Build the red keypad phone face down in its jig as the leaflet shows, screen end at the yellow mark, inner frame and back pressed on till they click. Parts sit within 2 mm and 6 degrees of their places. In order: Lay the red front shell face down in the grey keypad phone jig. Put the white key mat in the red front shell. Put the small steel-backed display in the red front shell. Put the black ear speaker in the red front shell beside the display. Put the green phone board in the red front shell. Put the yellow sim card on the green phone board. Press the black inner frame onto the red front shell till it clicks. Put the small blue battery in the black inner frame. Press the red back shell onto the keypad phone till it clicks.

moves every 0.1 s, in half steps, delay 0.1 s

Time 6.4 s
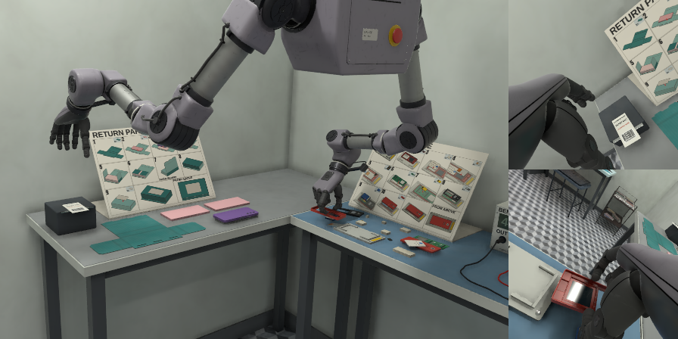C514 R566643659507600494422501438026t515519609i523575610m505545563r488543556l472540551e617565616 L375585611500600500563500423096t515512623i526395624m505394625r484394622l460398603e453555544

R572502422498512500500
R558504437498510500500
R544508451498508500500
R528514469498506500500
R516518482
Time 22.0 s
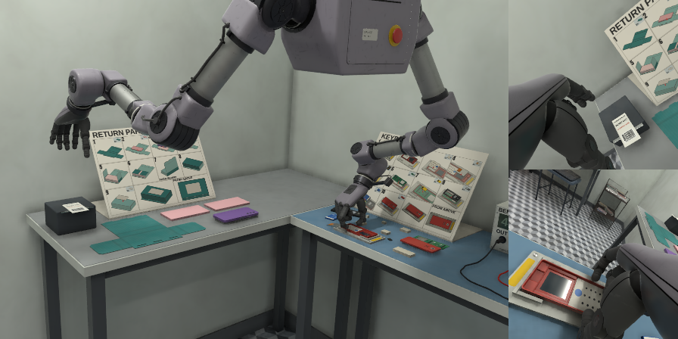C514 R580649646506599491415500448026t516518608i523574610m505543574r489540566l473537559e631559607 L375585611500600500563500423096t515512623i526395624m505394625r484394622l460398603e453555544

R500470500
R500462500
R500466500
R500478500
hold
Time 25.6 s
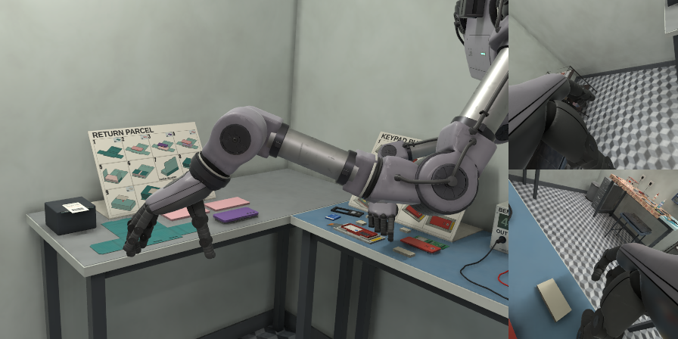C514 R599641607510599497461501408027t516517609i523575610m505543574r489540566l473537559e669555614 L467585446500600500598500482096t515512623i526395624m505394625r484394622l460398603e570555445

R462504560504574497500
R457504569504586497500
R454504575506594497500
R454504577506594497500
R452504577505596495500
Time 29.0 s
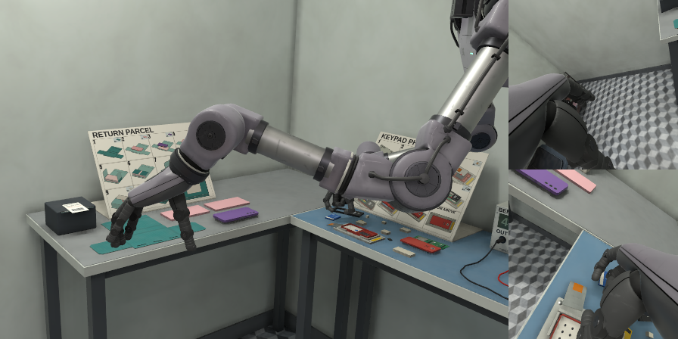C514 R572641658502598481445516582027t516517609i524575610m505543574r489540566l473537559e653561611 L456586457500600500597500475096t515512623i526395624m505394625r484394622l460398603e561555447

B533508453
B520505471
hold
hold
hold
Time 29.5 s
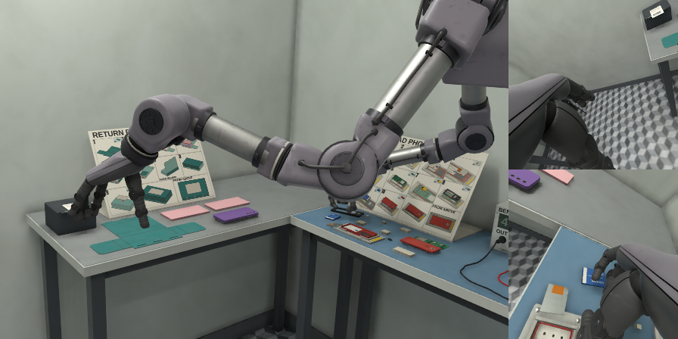C514 R575641663500598481455516588027t516517609i524575610m505543574r489540566l473537559e650561607 L437585478500600500593500464096t515512623i526395624m505394625r484394622l460398603e537555458

hold
hold
hold
R498502498500488502500t500503500i500499500
R495506495501474504500
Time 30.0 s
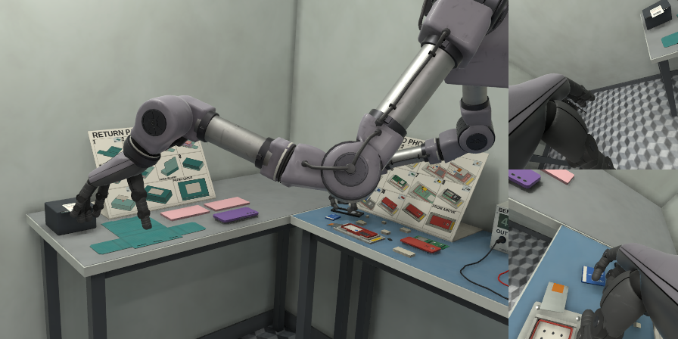C514 R575641663500598481454516587027t516517609i524575610m505543574r489540566l473537559e651562607 L437585477500600500594500465096t515512623i526395624m505394625r484394622l460398603e538555457

R495506493501456504500t500504499i500497499m500500499r500500499l500500499
R493506491501442506500t500501500i500499500m500500501r500500501l500500501
R489504489499430510500i500499500m500500501r500500501l500500501
R488504486499418512500t500502500i500498500m500500499r500500499l500500499
R486504486497410512500t500499500i500499500m500501500r500500499l500500499
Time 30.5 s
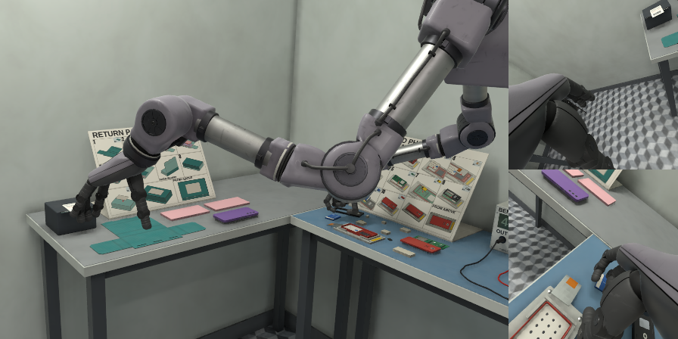C514 R573643661503598482418512556023t516520608i523573609m505543575r489540566l473537560e652559611 L437585477500600500594500465096t515512623i526395624m505394625r484394622l460398603e538555457

R486504486495406511500t500502499i500498499m500500498r500500498l500500499
R484502484491406509500t499500500i500499500m500500501r500500501l500500501
R484500484491410509500
R484502486489416509500t500499501i500500501
R485504488489424507500
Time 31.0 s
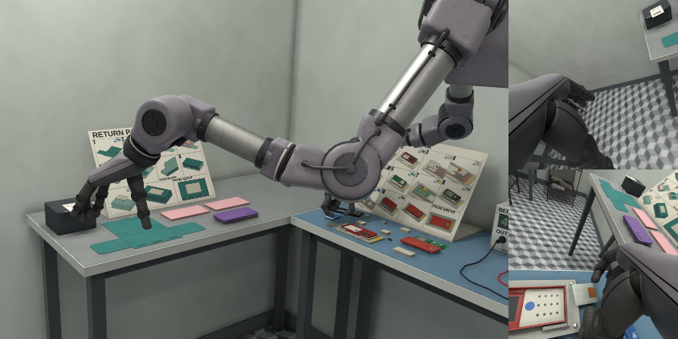C514 R570644657509598483402505479021t515521608i523571609m505543574r489540566l473537560e642556624 L437585477500600500594500465096t515512623i526395624m505394625r484394622l460398603e538555457

R487506488490436503500
R491508489492448501500
R495516493494468499500
R499522496498484498500
R500516496
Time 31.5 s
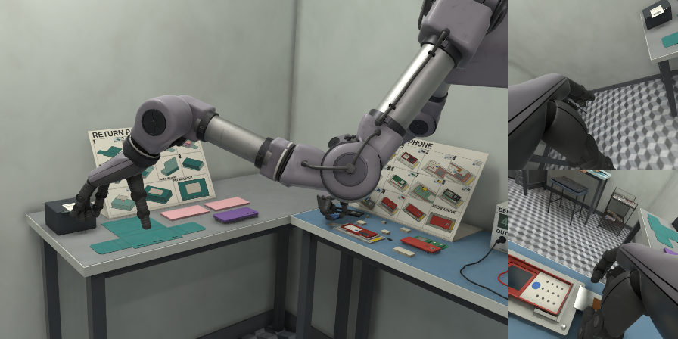C514 R568647655514597482421500439022t515521609i523571610m505544574r489540566l473537560e620556628 L437585477500600500594500465096t515512623i526395624m505394625r484394622l460398603e538555457

R500506498
hold
hold
R500508500
R500514500
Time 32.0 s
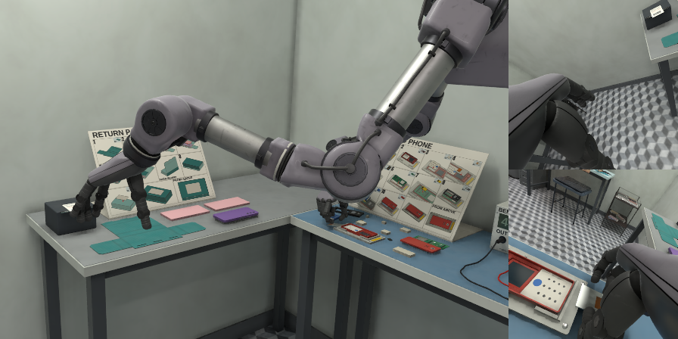C514 R568649655515597482421500438022t515521609i523571610m505544574r489540566l473537560e616555628 L437585477500600500594500465096t515512623i526395624m505394625r484394622l460398603e538555457

R500514502
R500512500
hold
hold
hold
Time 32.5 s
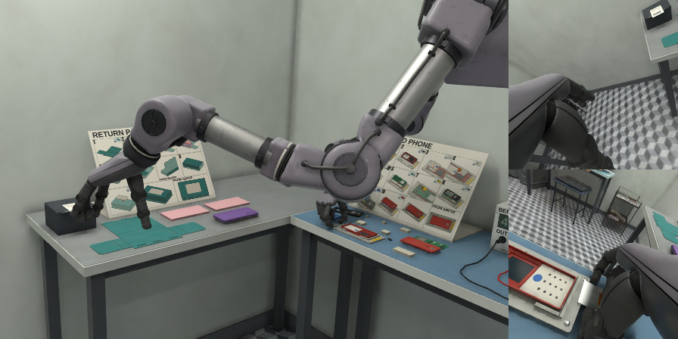C514 R568651654515597482421500438022t515521609i523571610m505544574r489540566l473537560e611554628 L437585477500600500594500465096t515512623i526395624m505394625r484394622l460398603e538555457

hold
Rt500504500i500496500
Rt500506500i500495500
Ri500495500
Ri500495500
Rt500499499i500498499m500500499
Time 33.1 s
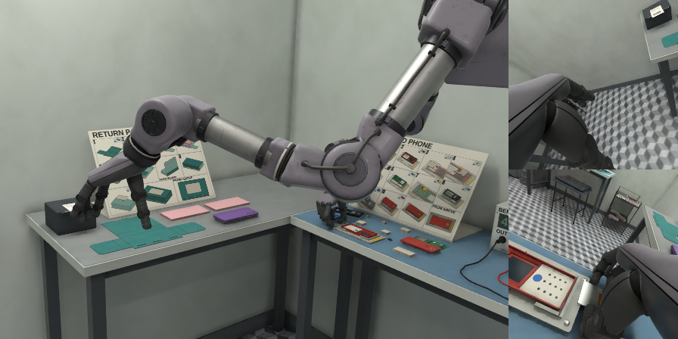C514 R568651655515597482421501438016t515525609i523568610m505544574r489540566l473537560e611554628 L437585477500600500594500465096t515512623i526395624m505394625r484394622l460398603e538555457

Rt501502498i500496498m500500497r500500497l500500498
hold
Rt501505498i500495498m500500497r500500497l500500497
Rm500500497r500500497
Rt500504499m500500497r500500497l500500498
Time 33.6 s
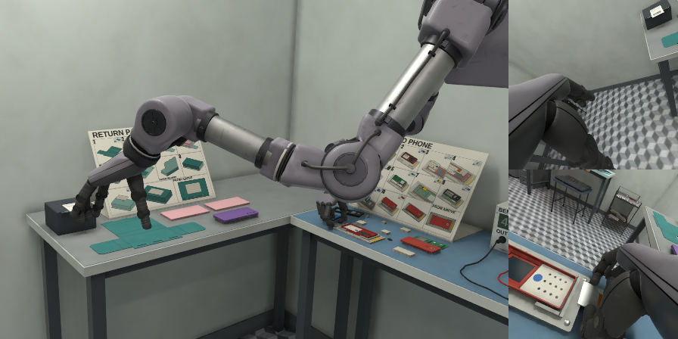C514 R568651655515597482421501438016t516524608i523567610m505544571r489540563l473538557e611554628 L437585477500600500594500465096t515512623i526395624m505394625r484394622l460398603e538555457

Rm500500497r500500497l500500498
R500492500
R500474502m500500497r500501498l500501498
R513464492502502502500
R532464470503506504500
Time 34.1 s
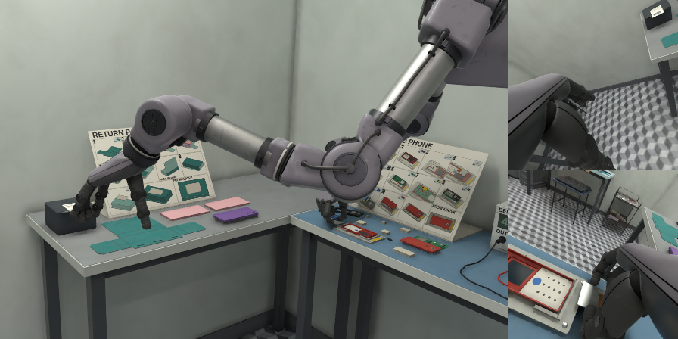C514 R568648655515597482421501438016t515524609i523566610m505544566r488541559l473538554e615555628 L437585477500600500594500465096t515512623i526395624m505394625r484394622l460398603e538555457

R553476446507508507500m500501499r500501499l500501499
R567486432509510509500
R572496426511512509500
R567502432509512509500
R551510446507510509500
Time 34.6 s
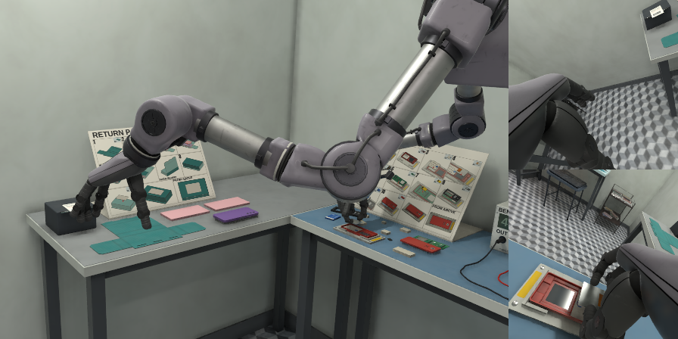C514 R582644641508599490417501445017t515524609i523566610m505545565r488542558l472539553e650555622 L437586477500600500593500465096t515512623i526395624m505394625r484394622l460398603e538555457

R528518469
R512522487502502502500
R502514496
hold
hold
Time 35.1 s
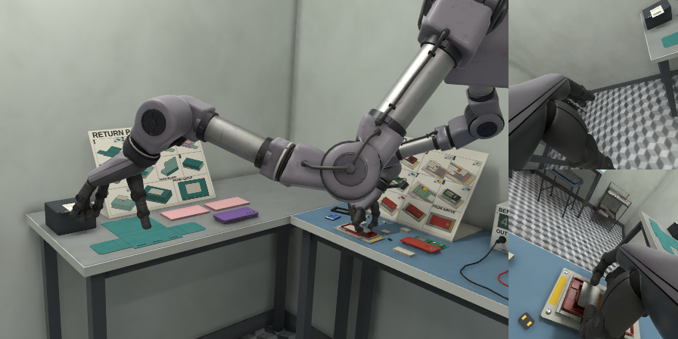C514 R588647635504600492415499448017t515524609i523566610m505545565r488542558l472539553e660553617 L437585477500600500594500465096t515512623i526395624m505394625r484394622l460398603e538555457

hold
R498504500500502496500
R498506500501504492500
R498508498
R500506500
R502504500
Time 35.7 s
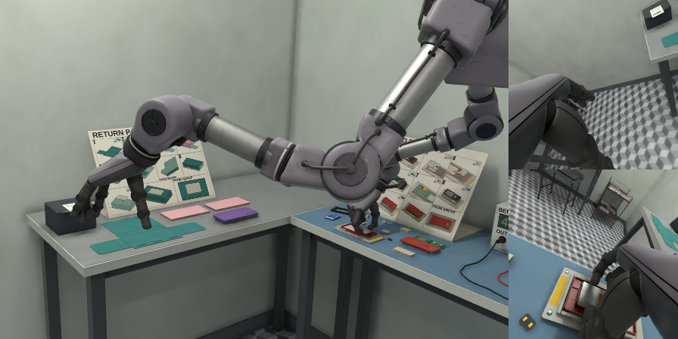C514 R588648635507599492414502449017t515524609i523566610m505545565r488542558l472539553e659554616 L437585477500600500594500465096t515512623i526395624m505394625r484394622l460398603e538555457

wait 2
Rt501502499i500498499
Rt499500500i500499500
Rt500499500i500501500
hold
Rt500498500i500502500
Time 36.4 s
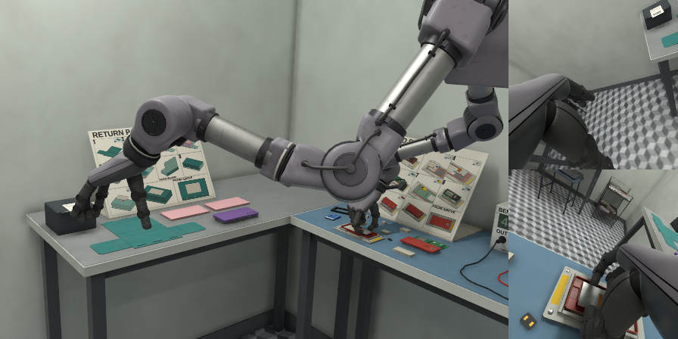C514 R588649635507599492414503449017t515524609i523566610m505545565r488542558l472539553e658554616 L437585477500600500594500465096t515512623i526395624m505394625r484394622l460398603e538555457

Rt500499500i500503500m500499504r500499504l500499503
Rm500499507r500499505l500499504
Rt501501500m500499507r500499506l500499505
Rm500500505r500499504
Rr500499503l500499502
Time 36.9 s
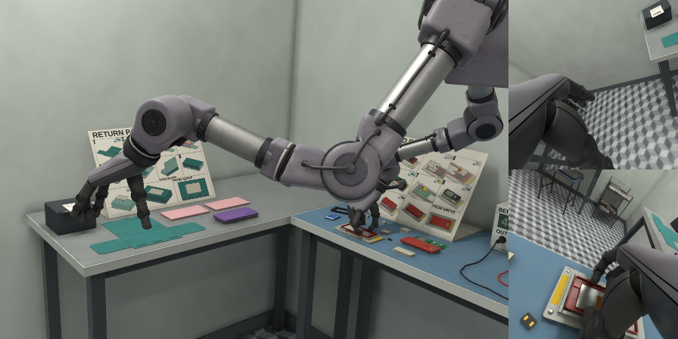C514 R588649635507599492414503449019t515522609i523570610m505543571r489541563l473538557e659554616 L437585477500600500594500465096t515512623i526395624m505394625r484394622l460398603e538555457

Rl500500501
R502494500500496500500t500503500i500496500m500500501r500500501l500500501
R506482499500490500500t500505500i500495500
R515476496500474500500i500495500
R525482491500450502500i500495500
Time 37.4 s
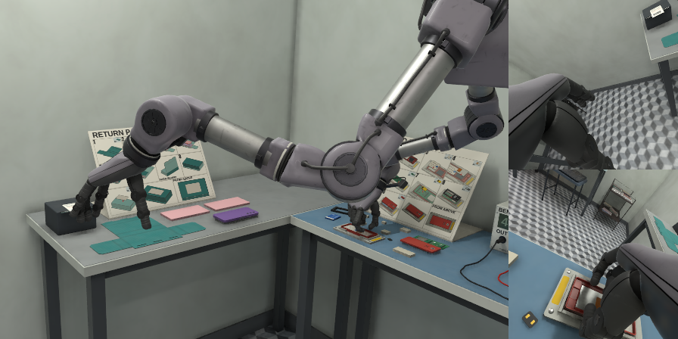C514 R589646634508599493416503445013t516526609i523566610m505543574r489540566l473538559e659554616 L437585477500600500594500465096t515512623i526395624m505394625r484394622l460398603e538555457

R536492486500428502500i500496500
R544496483500412502500t500501500
R548500484498406502500t500503500
R548502484496408501500t500502500
R542504485496418500500t500502499i500497499m500500499r500500499l500500499
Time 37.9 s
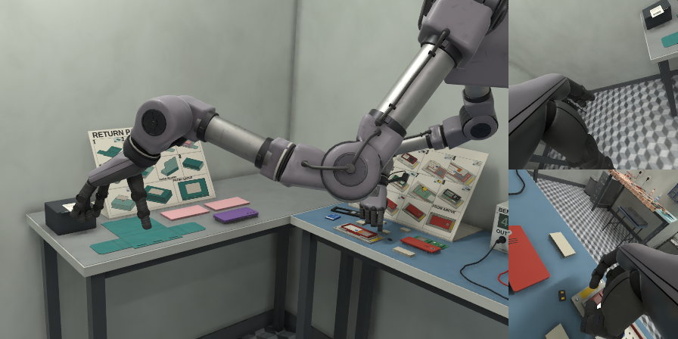C514 R599645631508600499470501404008t516530609i522561610m505543574r489540566l473538559e656554618 L437586477500600500594500465096t515512623i526395624m505394625r484394622l460398603e538555457

R536508488498432500500i500499500m500501500r500500501l500500501
R525516491498452500500m500501500r500500501l500500501
R513524496498474498500t500501500i500501500m500500501
R502522498500490498500i500501500
hold
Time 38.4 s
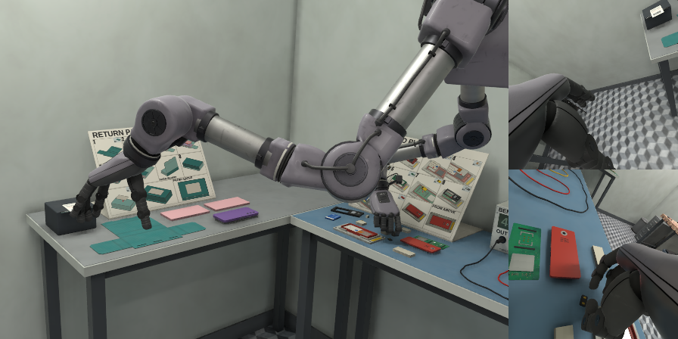C514 R606648629508600500514499401006t516531608i522560609m505544574r489540567l473538560e650560612 L437585477500600500594500465096t515512623i526395624m505394625r484394622l460398603e538555457

hold
R502500500
hold
hold
R500506502
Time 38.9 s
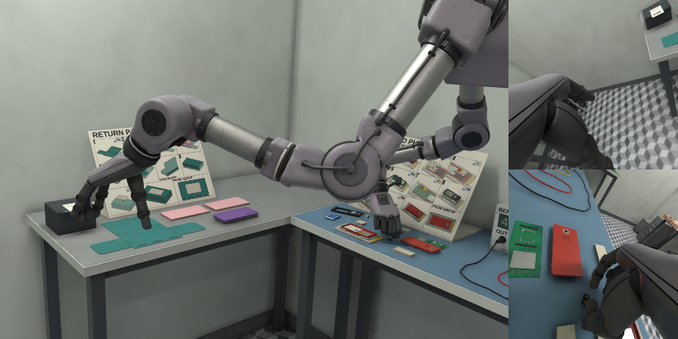C514 R606649629508600501514499401006t516532608i522561609m505544575r489540567l473538560e649561611 L437585477500600500594500465096t515512623i526395624m505394625r484394622l460398603e538555457

R500512504
R498514504
R500512502
R500508500
hold
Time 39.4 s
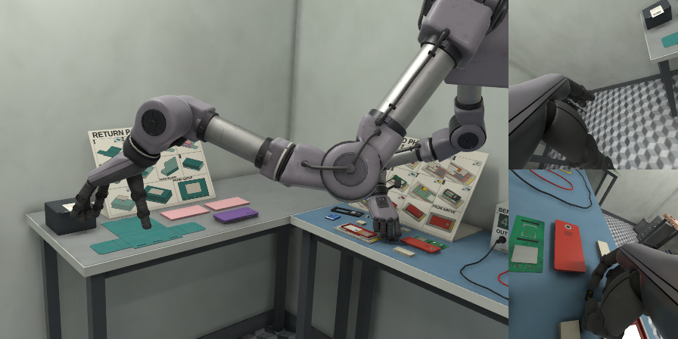C514 R606652630508600500514499401006t516532608i522561609m505544575r489540567l473538560e646561611 L437585477500600500594500465096t515512623i526395624m505394625r484394622l460398603e538555457

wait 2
Rt500503500i500497500
Rt500505500i500495500
hold
Rt500499500i500499500l500500499
Rt501502498i500497497m500500498r500500498l500500498
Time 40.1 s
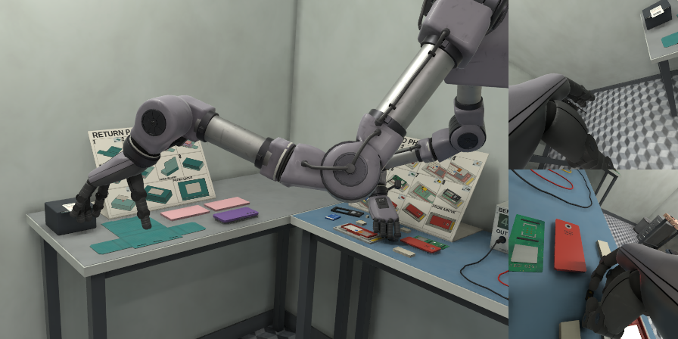C514 R606652630508600501514499401002t516534609i522559610m505544575r489540567l473538560e646562610 L437585477500600500594500465096t515512623i526395624m505394625r484394622l460398603e538555457

Rm500500497r500500497l500500497
Rt501504498i500496498m500500497r500500497
Rt500504498m500500497r500500497l500500498
Rm500500497r500500497l500500498
Rm500500497r500500497l500500498
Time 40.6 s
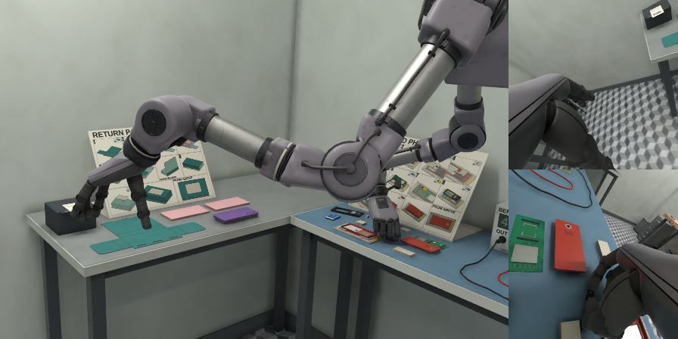C514 R606652630508600501514499401003t516533608i522558609m505544571r489540563l473538557e646562610 L437585477500600500594500465096t515512623i526395624m505394625r484394622l460398603e538555457

Rm500500497r500501498l500501498
R500490500
R500470500
R494458501500516500500m500500499r500501499l500501499
R483460504500542500500
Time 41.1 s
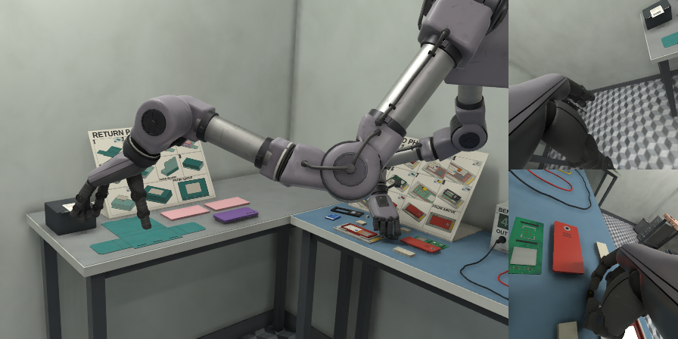C514 R606650630508600501514500401003t515533608i522558610m505544567r488541560l473539554e648561611 L437585477500600500594500465096t515512623i526395624m505394625r484394622l460398603e538555457

R471472504500570498500
R461486503500590498500
R459496503500598498500
R461500503500594498500
R465502504500582500500
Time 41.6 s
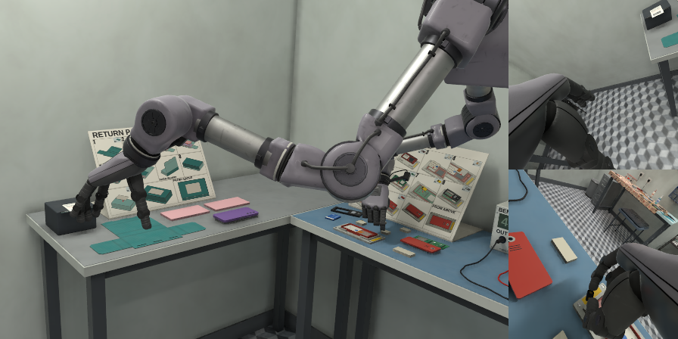C514 R598644630510599497455501411003t515533608i522558610m505544567r488542559l472540553e659553618 L437585477500600500594500465096t515512623i526395624m505394625r484394622l460398603e538555457

R469506504500572500500
R479512503500552500500
R488520500500530502500
R494520501500514502500
hold
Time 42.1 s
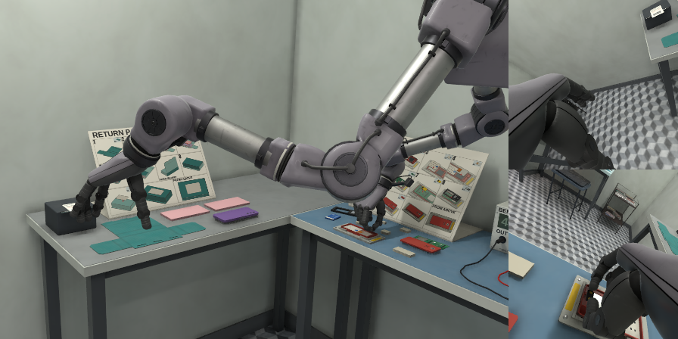C514 R592646631508599491416502446003t515533608i522558610m505544567r488542559l472540553e664552616 L437585477500600500594500465096t515512623i526395624m505394625r484394622l460398603e538555457

hold
hold
hold
R500504500500502500500
R500508500500504500500
R498508500
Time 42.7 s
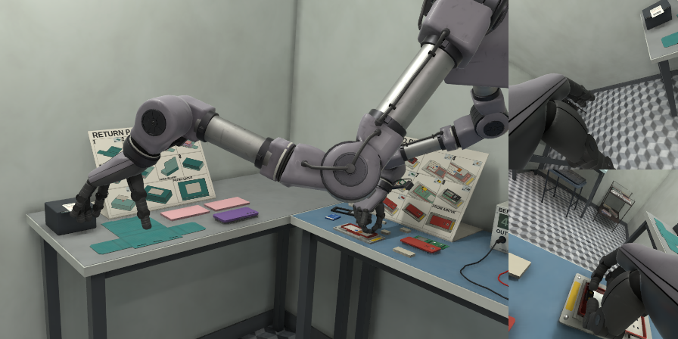C514 R592647631507599491415501448003t515533608i522558610m505544567r488542559l472540553e663552615 L437585477500600500594500465096t515512623i526395624m505394625r484394622l460398603e538555457

R498506500500502500500
R500504500
hold
Rt502504498
hold
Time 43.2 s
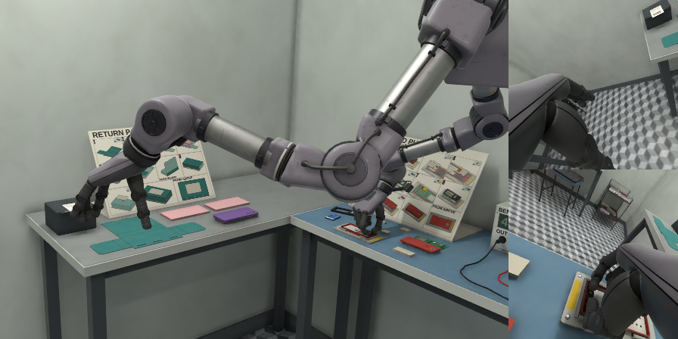C514 R591649631507599491414501449003t515533608i522558610m505544567r488542559l472540553e662553614 L437585477500600500594500465096t515512623i526395624m505394625r484394622l460398603e538555457

Rt501503499i500497499
Rt500501500i500499500
Rt499500500i500501500
Rt499499500
hold
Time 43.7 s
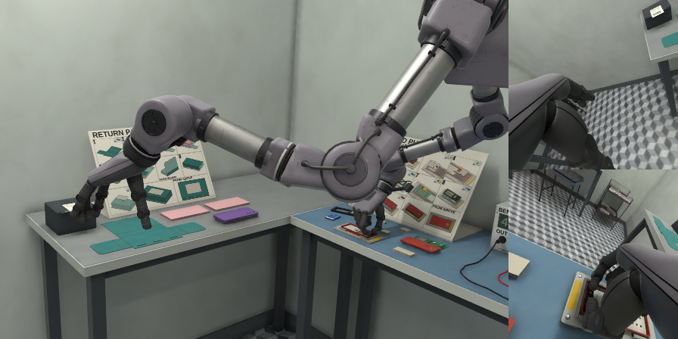C514 R591649631507599491414501449003t516533608i522558610m505544567r488542559l472540553e662553614 L437585477500600500594500465096t515512623i526395624m505394625r484394622l460398603e538555457

Rt500499500i500502500m500500503r500499503l500499502
Rm500500505r500499505l500499504
Rm500500506r500499505l500499504
Rl500499503
Rm500500503r500500502l500499502
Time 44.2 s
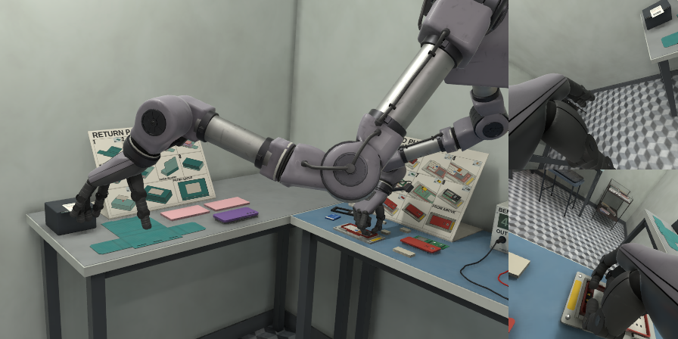C514 R591649631507599491414501449005t515532608i522561610m505544571r489541564l473538557e662553614 L437585477500600500594500465096t515512623i526395624m505394625r484394622l460398603e538555457

hold
R500498500t500499500i500501500l500500501
R504488500500494500500t500495500i500505500
R512478500500486500500t501492501i501508500
R528480501500468500500t501494500
R544488501500448500500t500497500
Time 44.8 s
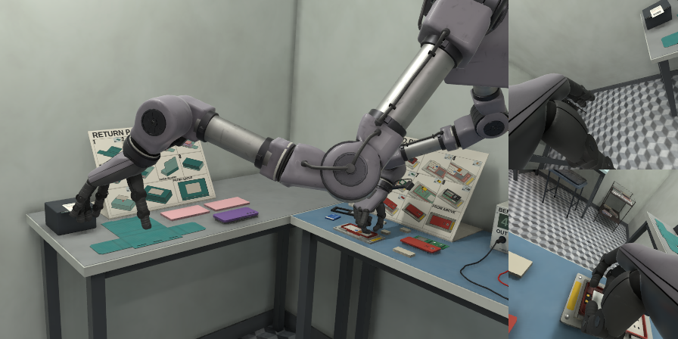C514 R592646631507599491416501446012t515528609i523565610m505544574r489541566l473538559e664552616 L437585477500600500594500465096t515512623i526395624m505394625r484394622l460398603e538555457

R560494501500428500500
R570496501500416502500
R576500501500410502500
R580500502500408502500
R581500500498406500500
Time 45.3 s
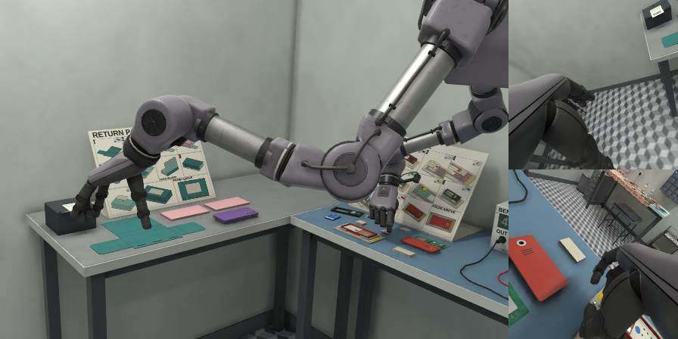C514 R608645631509600498463501407017t515525609i523569610m505544574r489541566l473538559e663550620 L437585477500600500594500465096t515512623i526395624m505394625r484394622l460398603e538555457

R579500500498408500500
R568502500500418500500
R562504502500426500500
R554508501500436498500
R544512500500450498500
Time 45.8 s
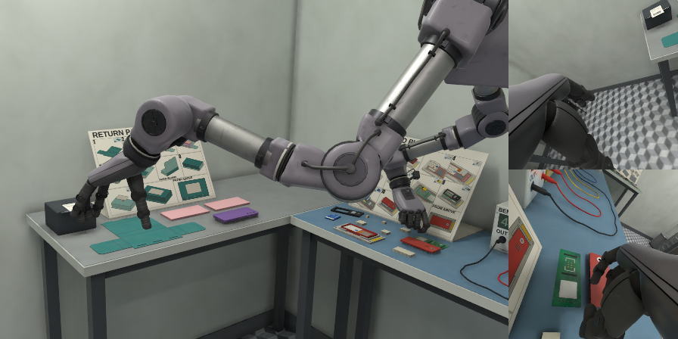C514 R626645632507600503536501407017t515525609i523569610m505544574r489541566l473538559e664552614 L437585477500600500594500465096t515512623i526395624m505394625r484394622l460398603e538555457

R526518499500470498500
R512522500
R500518500
R500508500500500500500
hold
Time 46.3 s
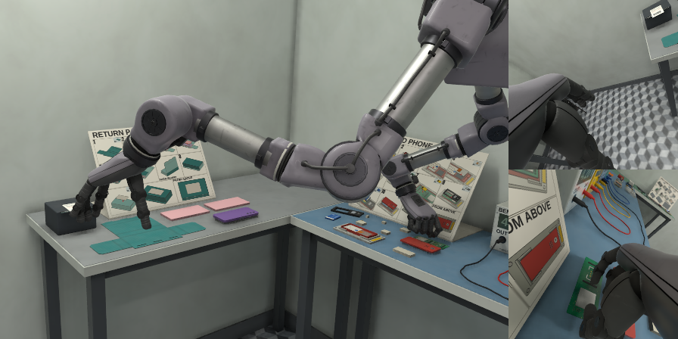C514 R632649632507600505558500418017t515525609i523569610m505544574r489541566l473538559e663555608 L437585477500600500594500465096t515512623i526395624m505394625r484394622l460398603e538555457

hold
R498506502
R498512502
R498514502
R500512500
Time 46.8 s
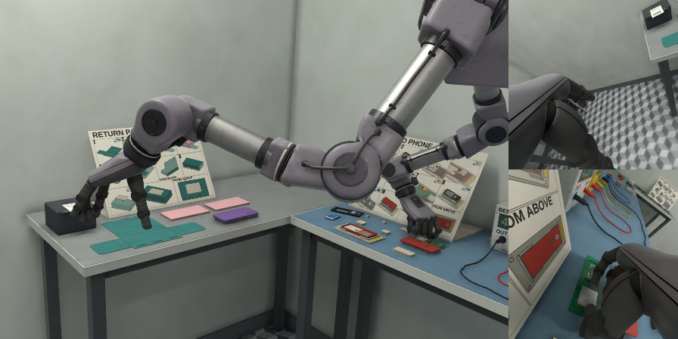C514 R632650632506600504557500418017t515525609i523569610m505544574r489541566l473538559e662556608 L437585477500600500594500465096t515512623i526395624m505394625r484394622l460398603e538555457

R502508500
hold
hold
hold
Rt500504500i500496500
Rt500505500i499495500
